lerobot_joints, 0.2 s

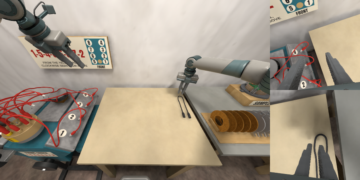R joints 100 45 -110 78 99 -78 52, 702 -374 72, 2 0 -100, -34 -94 0, 17. L joints 126 59 -94 117 98 -86 47, 579 298 368, 46 -10 -88, -21 -98 1, 56. Torso joints 657. Base. Head 0 40. Camera 141 0 571, 76 0 -65, 0 -100 0
{"right_j1.pos": 99.7, "right_j2.pos": 44.6, "right_j3.pos": -110.1, "right_j4.pos": 78.3, "right_j5.pos": 98.8, "right_j6.pos": -77.6, "right_j7.pos": 51.6, "right_grip.pos": 13, "left_j1.pos": 125.6, "left_j2.pos": 59.3, "left_j3.pos": -93.8, "left_j4.pos": 116.9, "left_j5.pos": 97.8, "left_j6.pos": -85.7, "left_j7.pos": 46.9, "left_grip.pos": 44, "t1.pos": 656.6, "forward.pos": 0.0, "left.pos": 0.0, "turn_left.pos": 0.0, "pan.pos": -0.1, "tilt.pos": 40.1}

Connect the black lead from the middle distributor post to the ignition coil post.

{"right_j1.pos": 99.0, "right_j2.pos": 44.3, "right_j3.pos": -110.0, "right_j4.pos": 77.4, "right_j5.pos": 99.3, "right_j6.pos": -77.8, "right_j7.pos": 50.8, "right_grip.pos": 13, "left_j1.pos": 125.6, "left_j2.pos": 59.3, "left_j3.pos": -93.7, "left_j4.pos": 116.9, "left_j5.pos": 97.8, "left_j6.pos": -85.7, "left_j7.pos": 46.9, "left_grip.pos": 44, "t1.pos": 656.7, "forward.pos": 0.1, "left.pos": 0.0, "turn_left.pos": 0.0, "pan.pos": 0.0, "tilt.pos": 40.0}
